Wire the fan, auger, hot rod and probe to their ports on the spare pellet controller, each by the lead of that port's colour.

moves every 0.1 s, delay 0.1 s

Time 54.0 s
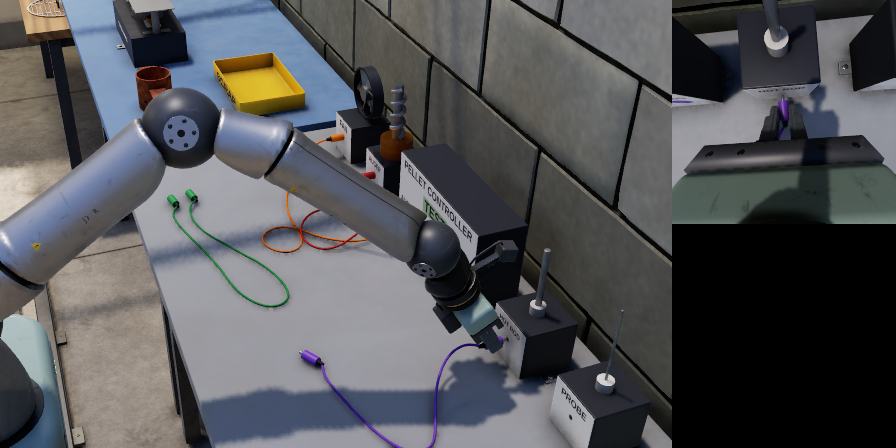C533 R563718499547587518536500407013e455625492

R508500503
R509499504500500498500
R509499504
R508499503501500498500
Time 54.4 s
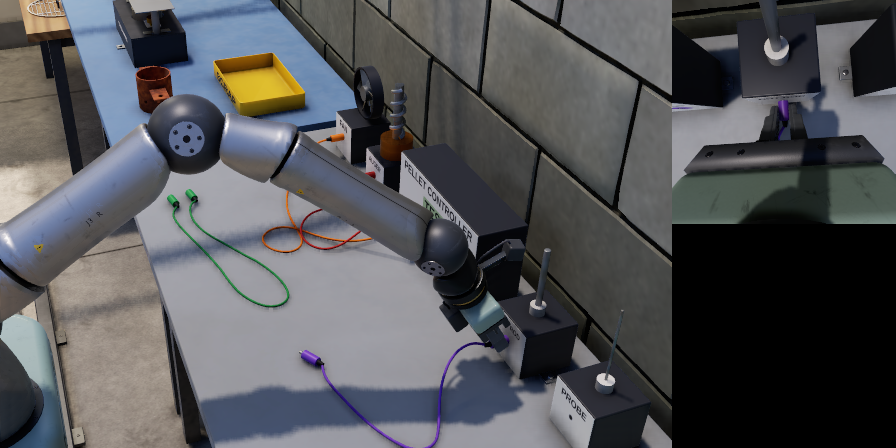C533 R565718500546587518536500407013e457627493

R508499503501500497500
hold
hold
R504499501500500499500
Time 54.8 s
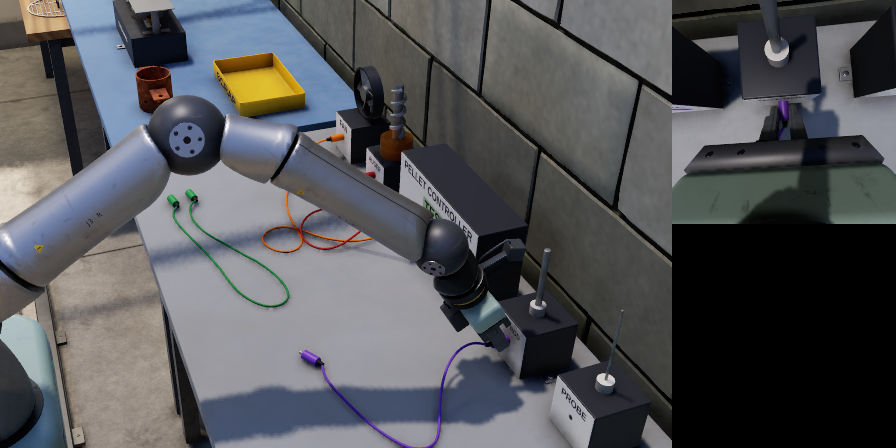C533 R565718500546587518536500407013e457628493

R500500500
R499500500500500499500
hold
hold
